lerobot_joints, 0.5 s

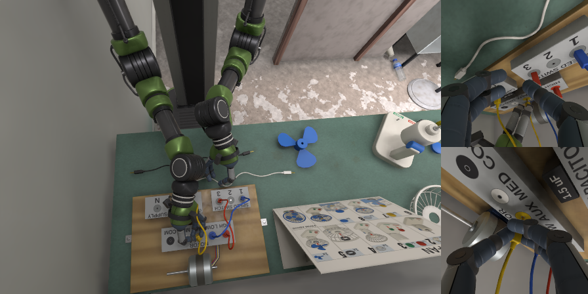R joints -20 23 70 125 43 93, 754 -48 72, 59 18 -79, -68 63 -37, 0, tips 0 -9 143, 12 0 144, -12 13 146. L joints -27 4 103 138 68 85, 590 38 90, 47 -22 -86, 66 73 17, 20, tips 0 19 145, 12 -18 147, -12 -18 147. Torso joints 614. Base. Camera 718 -8 776, -33 10 -94, 13 99 6
{"right_j1.pos": -19.9, "right_j2.pos": 22.7, "right_j3.pos": 69.9, "right_j4.pos": 125.4, "right_j5.pos": 43.2, "right_j6.pos": 93.2, "right_grip.pos": 0, "right_thumb_x.pos": 0.0, "right_thumb_y.pos": -8.5, "right_thumb_z.pos": 143.3, "right_index_x.pos": 11.5, "right_index_y.pos": 0.2, "right_index_z.pos": 143.7, "right_middle_x.pos": -11.5, "right_middle_y.pos": 13.3, "right_middle_z.pos": 146.5, "left_j1.pos": -27.3, "left_j2.pos": 4.0, "left_j3.pos": 103.4, "left_j4.pos": 137.8, "left_j5.pos": 68.1, "left_j6.pos": 85.5, "left_grip.pos": 16, "left_thumb_x.pos": 0.0, "left_thumb_y.pos": 18.6, "left_thumb_z.pos": 145.3, "left_index_x.pos": 11.5, "left_index_y.pos": -18.1, "left_index_z.pos": 146.9, "left_middle_x.pos": -11.5, "left_middle_y.pos": -18.3, "left_middle_z.pos": 146.8, "t1.pos": 613.6, "forward.pos": 0.0, "left.pos": 0.0, "turn_left.pos": 0.0}

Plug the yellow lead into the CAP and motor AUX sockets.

{"right_j1.pos": -20.0, "right_j2.pos": 22.7, "right_j3.pos": 69.4, "right_j4.pos": 124.7, "right_j5.pos": 43.1, "right_j6.pos": 93.8, "right_grip.pos": 0, "right_thumb_x.pos": 0.0, "right_thumb_y.pos": 7.6, "right_thumb_z.pos": 135.2, "right_index_x.pos": 11.5, "right_index_y.pos": -10.1, "right_index_z.pos": 138.5, "right_middle_x.pos": -11.5, "right_middle_y.pos": -7.2, "right_middle_z.pos": 137.3, "left_j1.pos": -27.3, "left_j2.pos": 4.0, "left_j3.pos": 103.3, "left_j4.pos": 137.8, "left_j5.pos": 68.0, "left_j6.pos": 85.4, "left_grip.pos": 16, "left_thumb_x.pos": 0.0, "left_thumb_y.pos": 18.9, "left_thumb_z.pos": 145.4, "left_index_x.pos": 11.5, "left_index_y.pos": -18.7, "left_index_z.pos": 146.7, "left_middle_x.pos": -11.5, "left_middle_y.pos": -18.4, "left_middle_z.pos": 146.9, "t1.pos": 613.4, "forward.pos": -0.1, "left.pos": 0.0, "turn_left.pos": 0.0}
